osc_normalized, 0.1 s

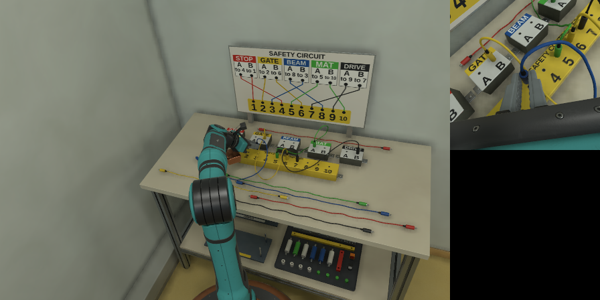R 674 128 101, 60 -50 -62, -64 -77 0, 12. Base. Camera -440 -353 1150, 66 38 -66, 39 -91 -14

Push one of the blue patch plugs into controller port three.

[0.000, 0.000, -0.031, 0.000, 0.000, 0.000, 1.00, 0.000, 0.000, 0.000]
